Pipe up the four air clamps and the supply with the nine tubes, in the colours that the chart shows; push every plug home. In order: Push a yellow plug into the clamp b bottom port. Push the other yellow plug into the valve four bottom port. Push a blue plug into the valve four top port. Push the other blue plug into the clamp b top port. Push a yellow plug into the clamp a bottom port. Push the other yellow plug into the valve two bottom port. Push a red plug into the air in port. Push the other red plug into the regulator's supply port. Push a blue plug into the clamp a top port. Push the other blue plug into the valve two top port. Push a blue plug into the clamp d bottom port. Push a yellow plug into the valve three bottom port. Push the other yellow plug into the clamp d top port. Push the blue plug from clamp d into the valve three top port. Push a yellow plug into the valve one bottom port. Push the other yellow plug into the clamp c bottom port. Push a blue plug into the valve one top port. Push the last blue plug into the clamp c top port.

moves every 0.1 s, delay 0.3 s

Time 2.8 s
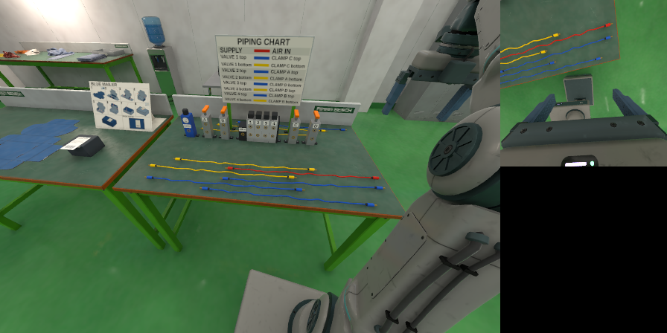C543 R599545345500600500596500472110e559523276

hold
B500500502
B500500509
B499500519
B499500531
R499500500 B498500541
B498500549
R499500501 B498500557
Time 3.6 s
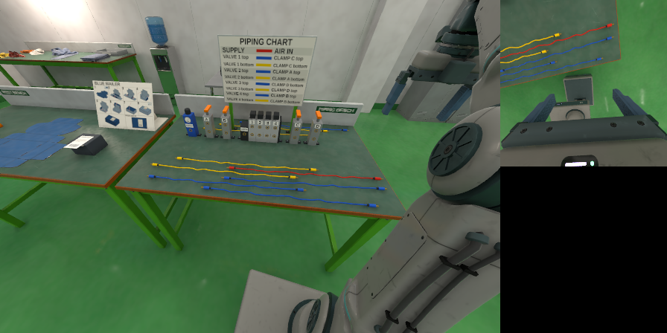C543 R599545345500600500596500472110e558523276

B498500564
B498500571
R499500500 B497500576
B497500581
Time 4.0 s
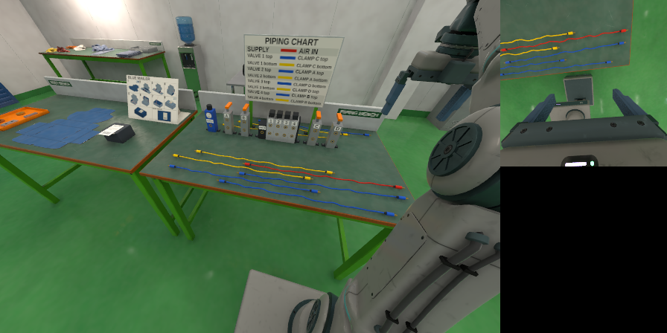C543 R598545345500600500596500472110e558523277

B497500586
B497500589
B497500590
B497500590
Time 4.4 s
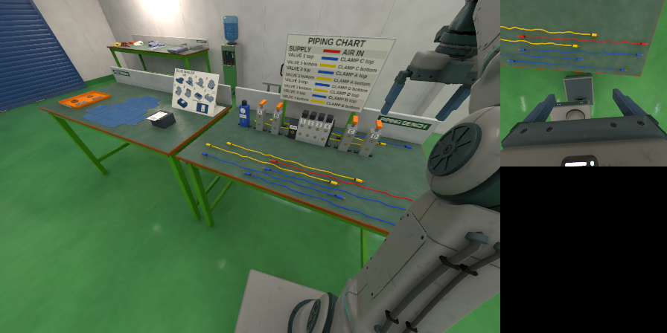C543 R598545345500600500596500472110e558523277

B497500590
B497500588
B497500584
B497500580
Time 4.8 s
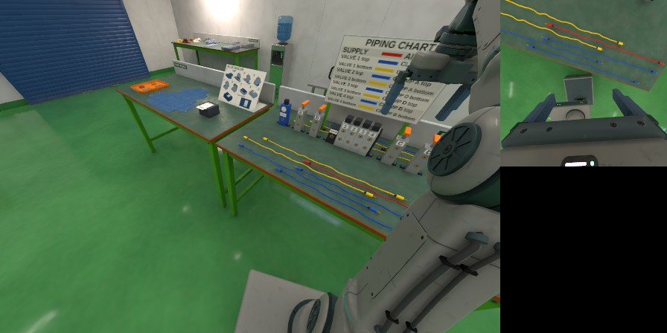C543 R598545345500600500596500472110e558523277

B497500574
B497500568
B498500560
B498500553
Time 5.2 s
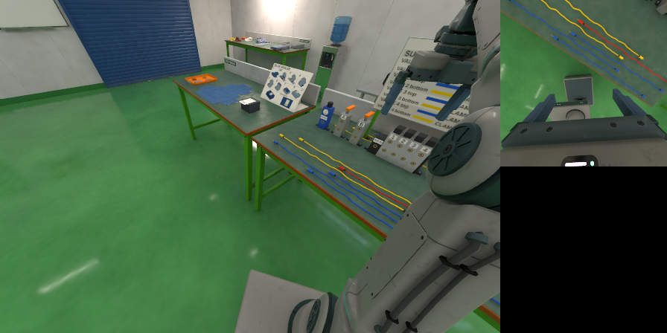C543 R598545345500600500596500472110e558523277

R501500500 B498500544
R501500499 B498500534
B499500524
B500500514
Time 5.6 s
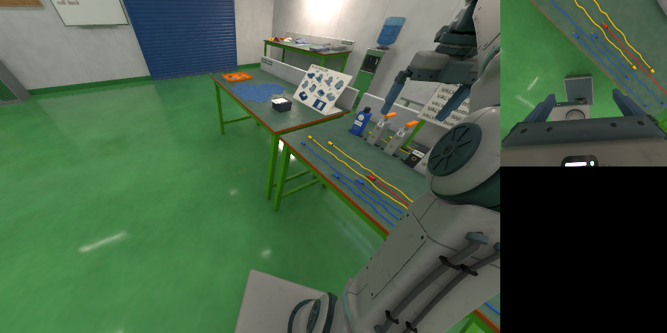C543 R598545345500600500596500472110e558523276

R501500500 B502500505
B509500501
B522500502
B536500505
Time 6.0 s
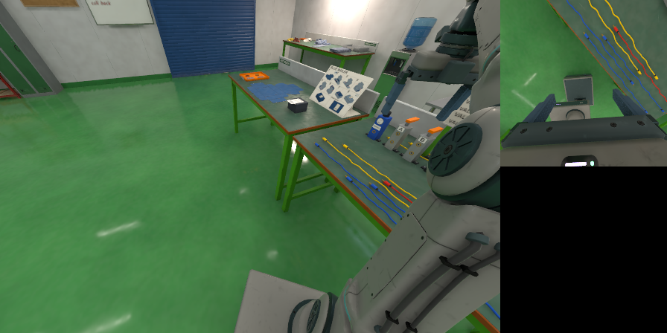C543 R598545345500600500596500472110e559523276

B548500507
B557500508
B564500510
B569501511
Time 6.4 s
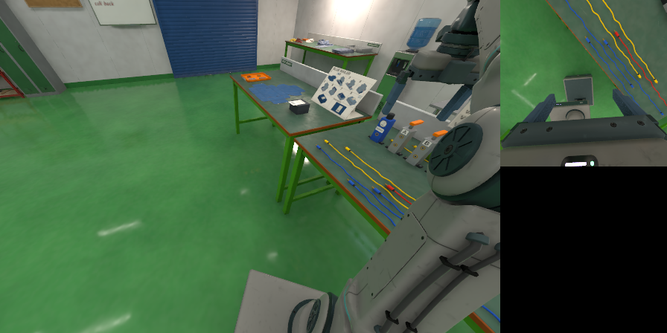C543 R599545345500600500596500472110e560523279

B570501512
B568501511
B563500509
B555500508
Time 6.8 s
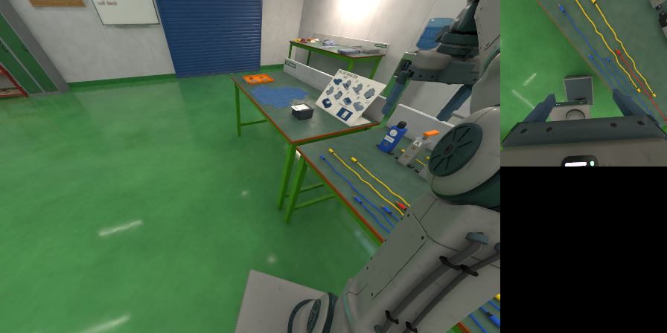C543 R599545345500600500596500472110e560523280

B545500507
B533500506
B520500504
B508500500
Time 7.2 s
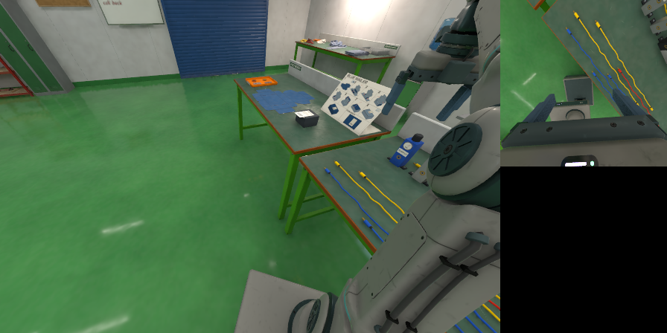C543 R599545345500600500596500472110e559523278

R500499498 B502500493
B501500482
B502500468
B503500457
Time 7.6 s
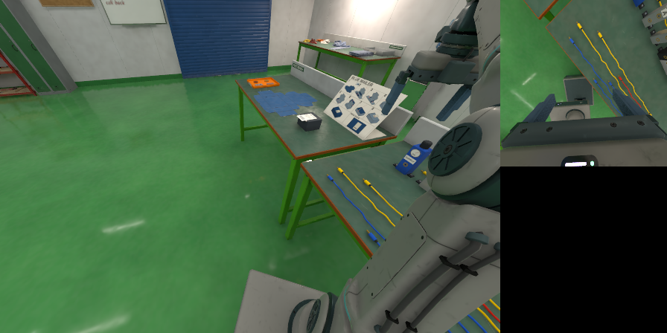C543 R599545345500600500596500472110e559523276

R501500499 B505500447
B506500439
R501500500 B507500431
B507500424
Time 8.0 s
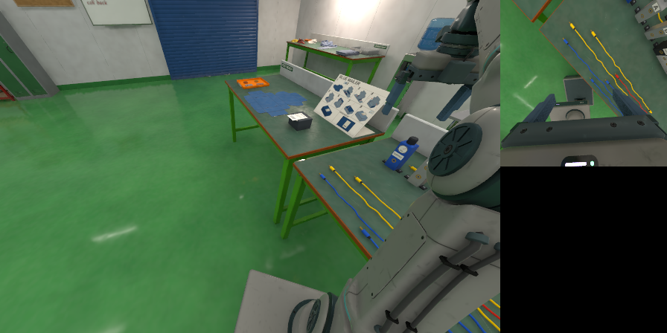C543 R599545345500600500596500472110e560523276

R501500499 B507499419
R501500500 B507499415
B508499412
B508499412
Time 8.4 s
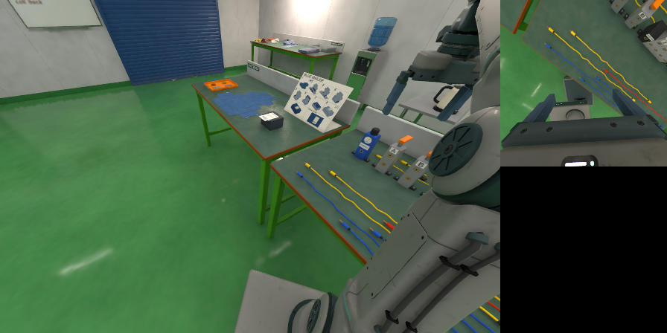C543 R599545345500600500596500472110e560523276

B508499412
B508499415
B508499419
B507499425
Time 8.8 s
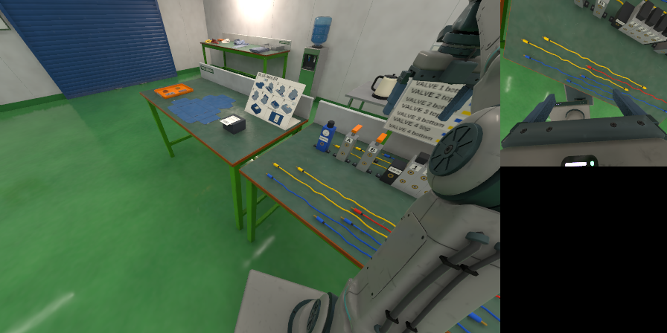C543 R599545345500600500596500472110e560523276

B506499432
B505500440
B504500449
R499500500 B504500459
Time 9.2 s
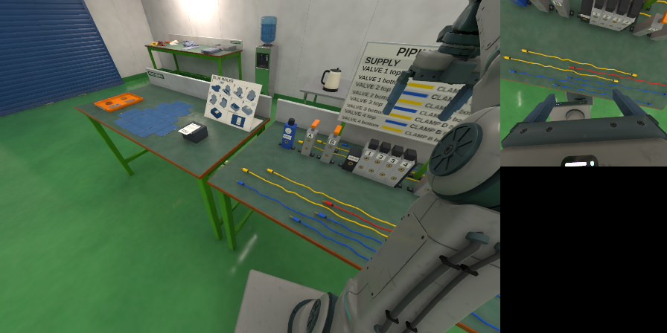C543 R599545345500600500596500472110e560523276

R499500500 B503500469
B502500481
R499500501
hold
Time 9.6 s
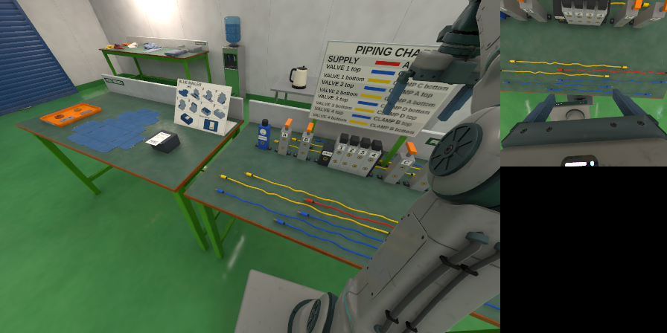C543 R599545345500600500596500472110e559523276

hold
hold
hold
R492507504501497500496
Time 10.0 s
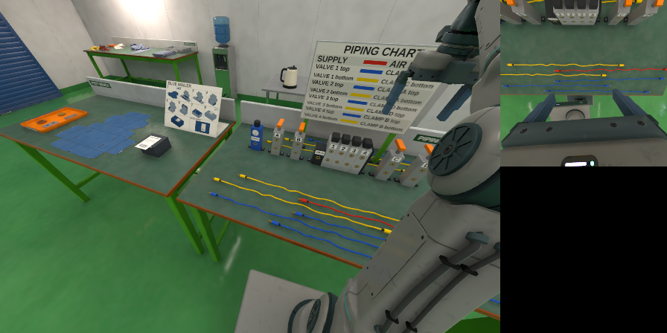C543 R599545345500600500596500472110e559523276

R483515508501493500488
R469527514502487500500
R460536519503483499491
R453542523504481499500
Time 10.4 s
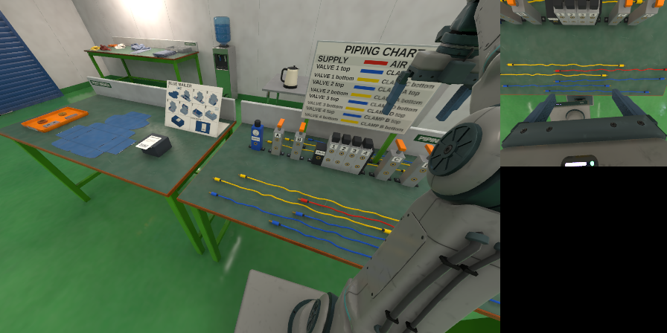C543 R597547346500600501597500474098e557523275

R451543524504480500492
R451544524504480501500
R451545524504480501491
R451544523504480501500
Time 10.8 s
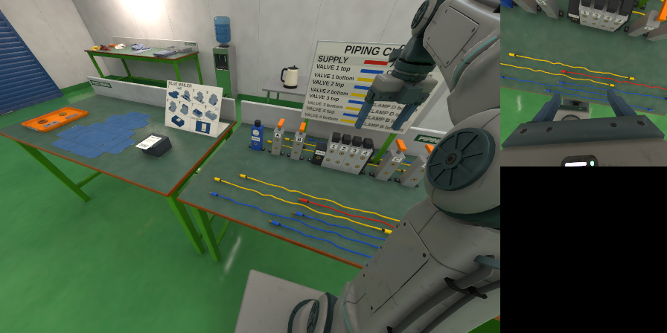C543 R581561354501600505600499497081e552521271

R451544523504479501491
R451544524504479501500
R451544524504480502491
R451543524504480502500
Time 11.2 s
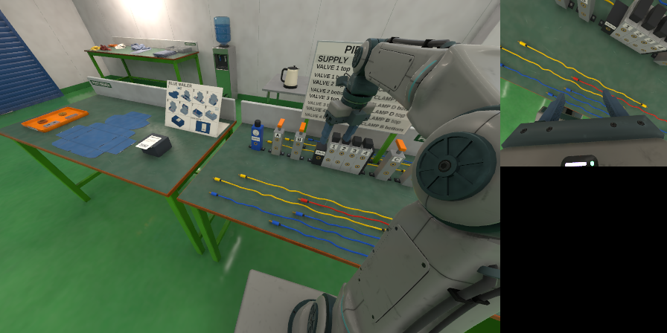C543 R562579364498600509597500525063e549521272

R451544524503480502492
R451544524503480502500
R451544524503480503491
R451544523503479503500
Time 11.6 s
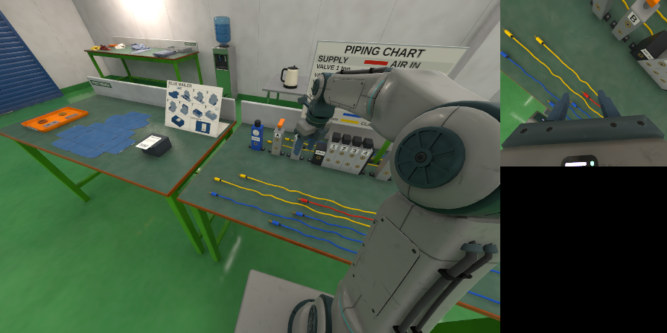C543 R542597373493599513586500551046e549524281

R451543523504479504495
R449540521505480505500
R448535516506482508500
R446528510506483510500
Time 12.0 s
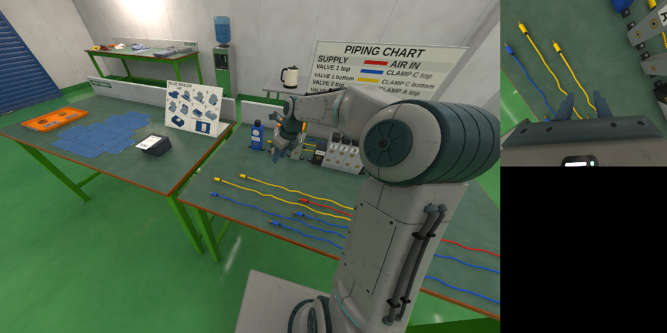C543 R523615383486598513568500574032e549530296

R447522505507485512500
R456515502506488511500
R470510501504492509500
R486504501502496505500
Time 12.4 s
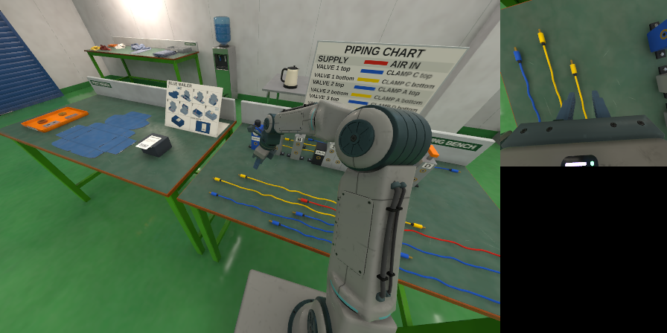C543 R501628389472595514547500588032e548537307

hold
hold
hold
hold
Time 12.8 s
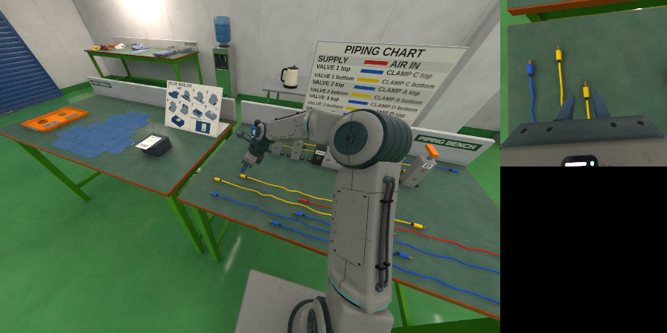C543 R491632389461591516538500593032e550540310

hold
R501511501
R501523503500499500497
R500533503
R500533503
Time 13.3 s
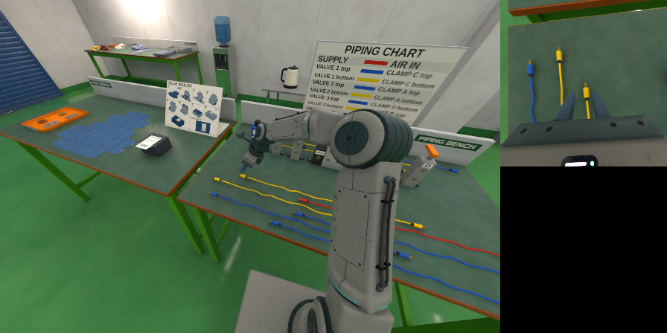C543 R491632389461591516538500593032e550540311

R499525501
R498515501
R498507501
R499505500
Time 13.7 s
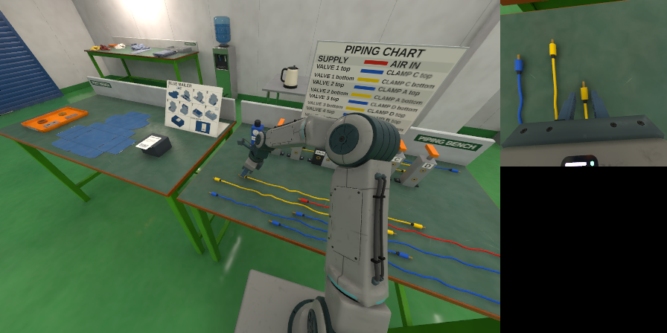C543 R491644390461591515537500593029e550545317

hold
hold
R500501500500500500471
hold
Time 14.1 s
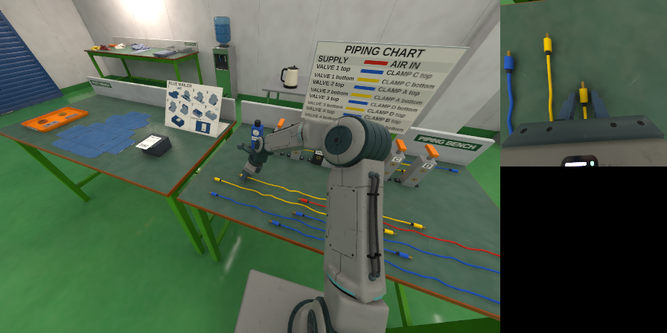C543 R490647391461591515537500593029e550546318

hold
hold
hold
hold
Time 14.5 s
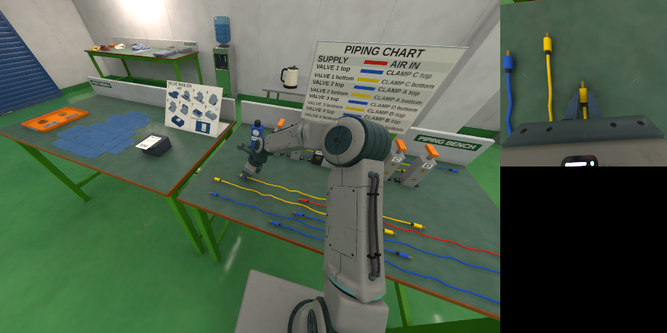C543 R490647391461591516537500593013e550546318

R503492501500503500500
R507480501500508500500
R514463502500514500500
R520454502500519500500
R527458504500525500500
R534470505500529500500
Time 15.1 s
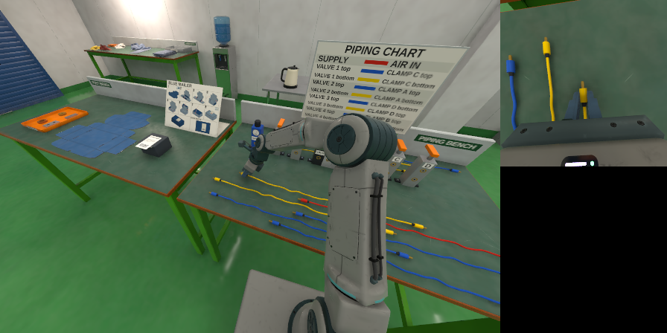C543 R493640391463591520546500589013e549542313

R540484506500533500500
R545493506499535500500
R546497506500536500500
R547498507500536499500
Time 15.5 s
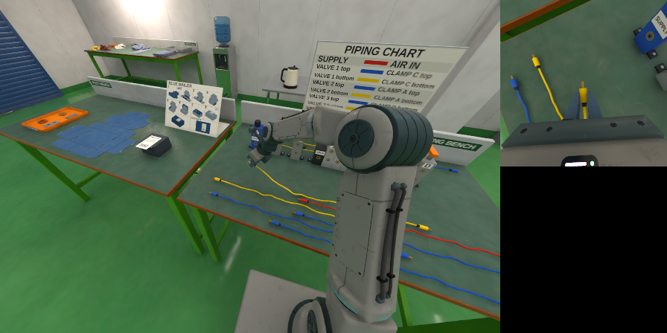C543 R506627393472590532576500565013e546533301

R547498507500536499500
R548498508500535499500
R551502512500534500500
R553506517499532500500
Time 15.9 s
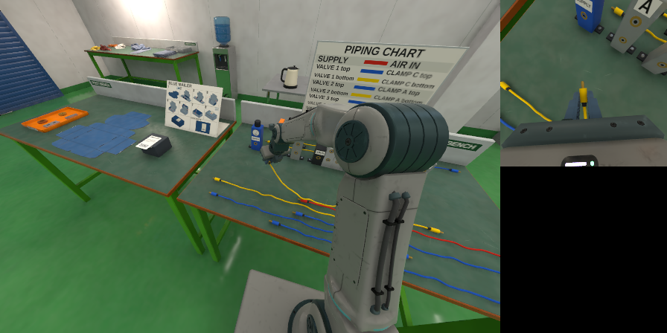C543 R524626395491591542598500521013e541530296

R553512522499527500500
R548515524500522499500
R536518524501515499500
R522519522501508500500
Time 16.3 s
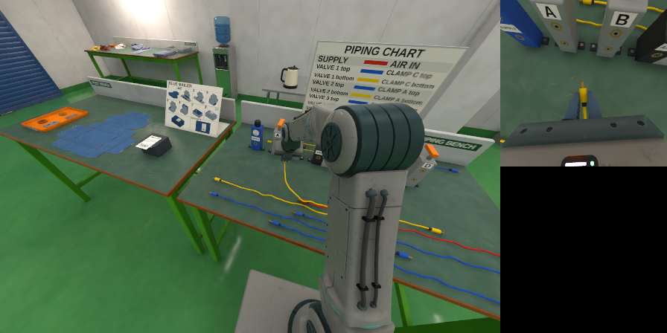C543 R545628401509591541597500477013e538533301

R510516517
R505512511
hold
R500502501
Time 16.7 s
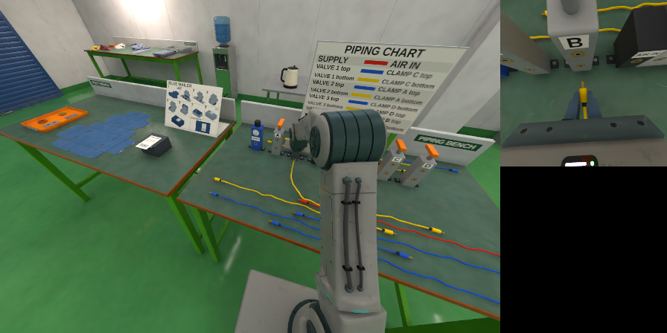C543 R556635410515591539593500463013e538540310

hold
R500500500
hold
hold
hold
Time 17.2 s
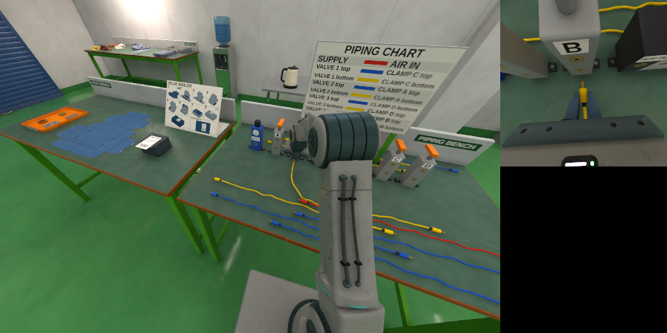C543 R556637411515590540593500464013e539541312

R501500500
R501499502
R501499504
R501499505
R502499506500501500500
R502499506
R502499506
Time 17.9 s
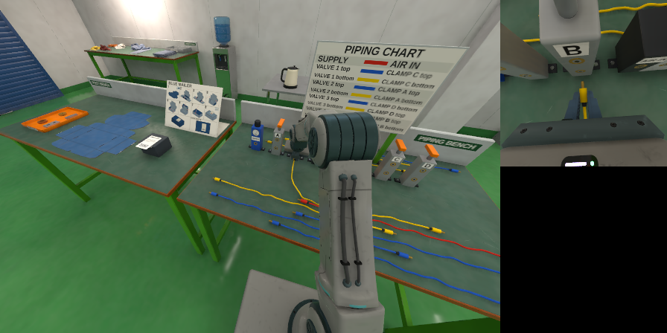C543 R556636412515591540593500464013e539541313

R502499506
R502500505
R502501505
R502502505
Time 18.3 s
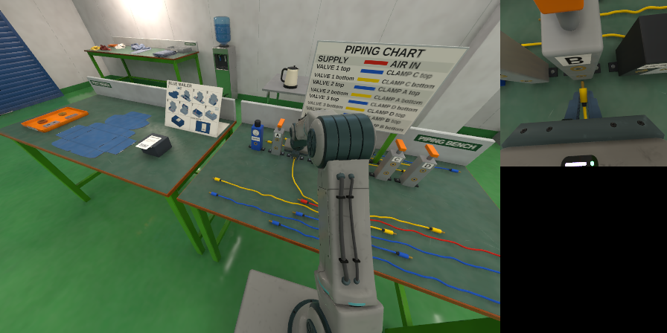C543 R557636415515591540593500463013e539543314

R503502506
R503501506
R504500507
R504501507
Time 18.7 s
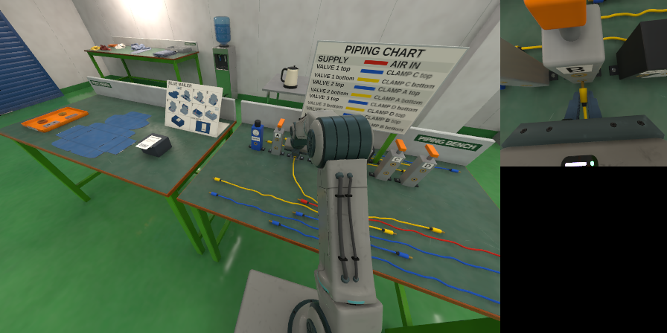C543 R558637417515591539593500463013e540544316

R504501507
R504501508
R505501509
R506501510
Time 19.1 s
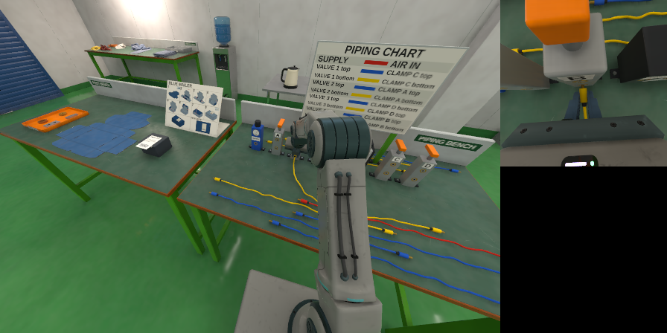C543 R558636419515591539593500463013e541546318

R506500510
R506500511
R507500513
R501501502501500500500
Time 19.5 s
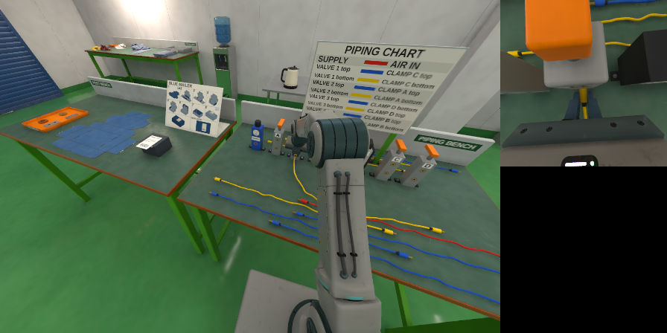C543 R559636421515591538593500463013e542547319

R501501501502500499500
hold
hold
R503501502
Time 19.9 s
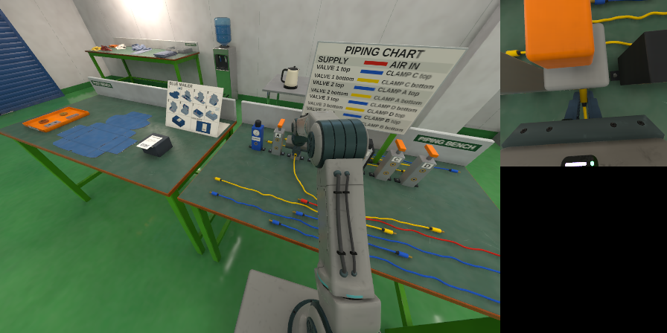C543 R559636420514592537593501463013e541547319

R502501502
R502501502501500499519
R502501501
R500499498
R497491493501500500500
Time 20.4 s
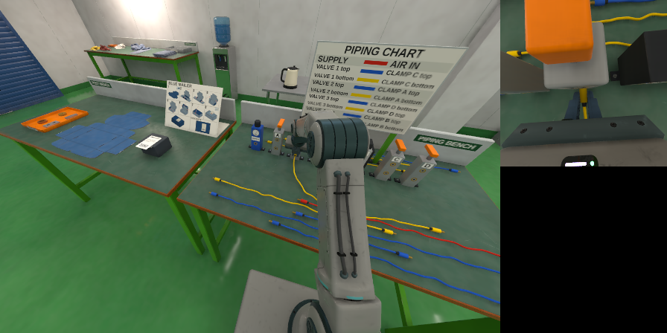C543 R559636420515591538593500463013e541547319

R496482487501501500500
R499473476501502500500
R504470465500505500500
R514473451500508500500
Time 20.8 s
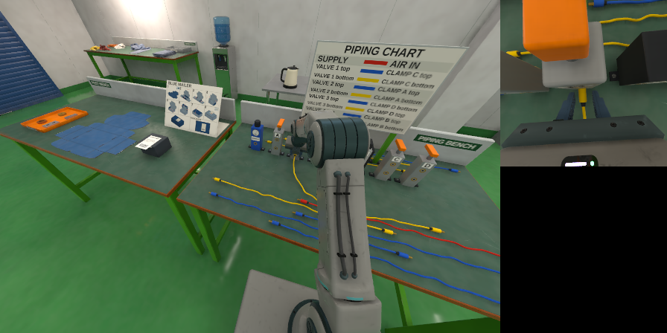C543 R558635419515591539593500463032e540544315

R524481445499512500500
R537489444499516500500
R547495449499519500500
R555500454499521500500
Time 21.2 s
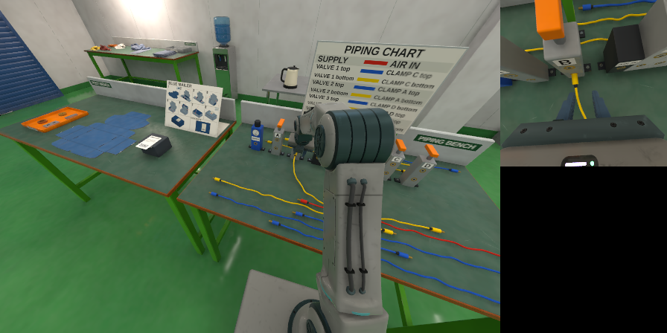C543 R561624403518590539590500456032e539532300

R559502457499522500500
R561503458499523499500
R561503458500523499500
R561503458500523500500
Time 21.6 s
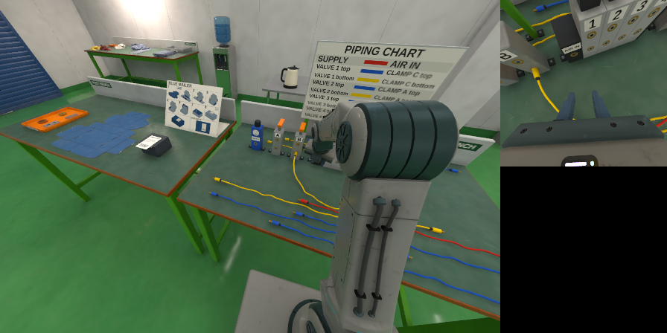C543 R580622384527591532575501434032e542527290

R561503458500522500500
R561503458499522500500
R559503459499522500500
R560503459500523500500
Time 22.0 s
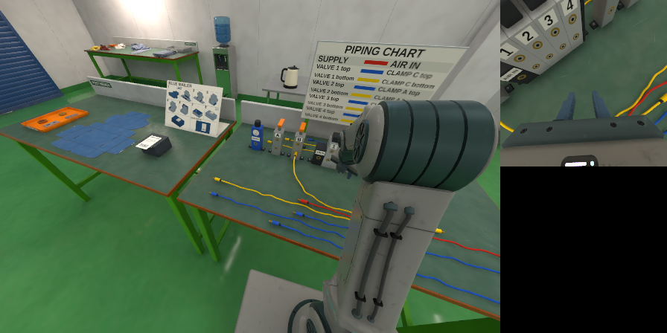C543 R604623367536591522551501414032e546526288

R560503459500523499500
R560503458500522499500
R559504459499522500500
R558506460500522500500
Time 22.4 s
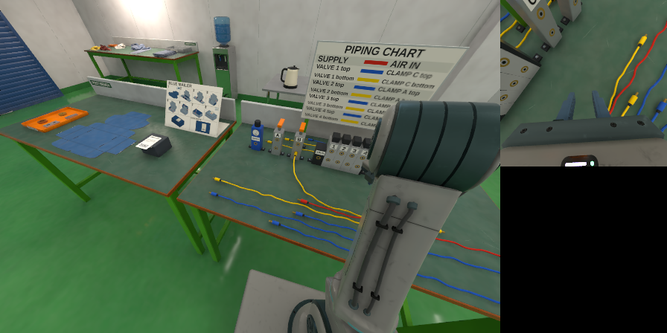C543 R628625350541591510522501403032e552528291

R555510462500521500500
R551515464500519499500
R545517469500516499500
R534515477500512500500
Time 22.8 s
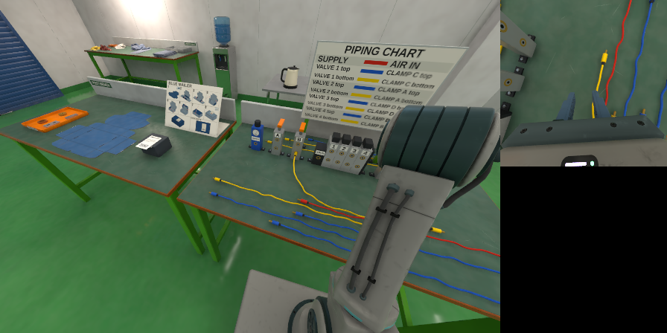C543 R651627333542591497492500400032e562532297

R522510485500508500500
R510504493
hold
R500499500
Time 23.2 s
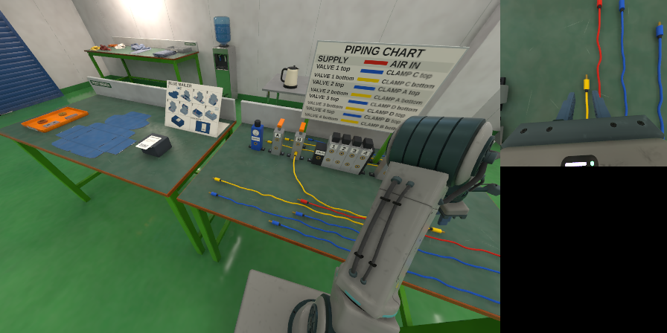C543 R668633322540591488472500404032e572539302

hold
hold
R501507500500501500500
R502517499500502500497
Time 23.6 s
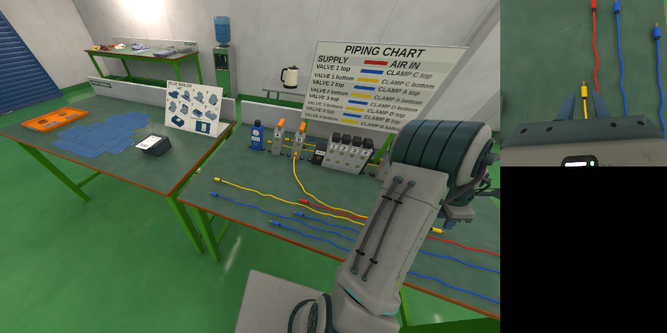C543 R669633321540591487470500405032e573539302

R503527499500503500500
R503530499
R503524499500502500500
R502515499
R502508499
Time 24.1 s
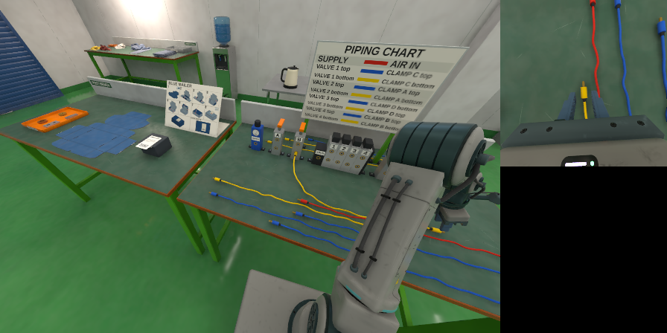C543 R670641321540591486467500406029e576543306

R501506499
R501504500
R500502500
R500502500500500500471
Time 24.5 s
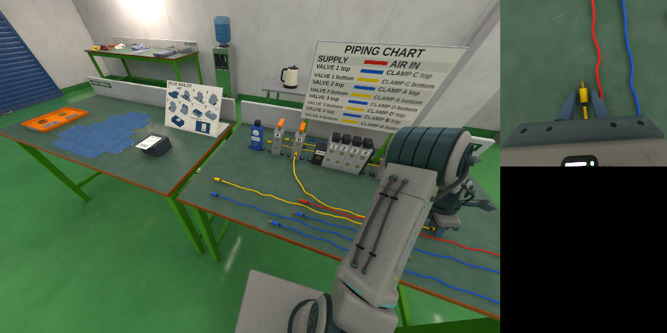C543 R671647320540591486466500406029e578546308

hold
hold
hold
hold
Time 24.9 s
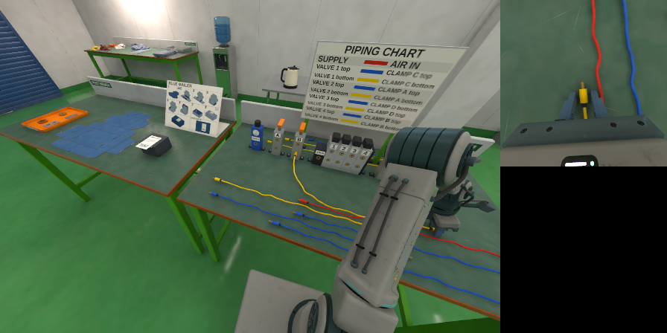C543 R671647321540591486466500406014e578546308

hold
R498492502500497500500
R495480505500493500500
R490462511500488500500
R484453516500483500500
R476458524500476500500
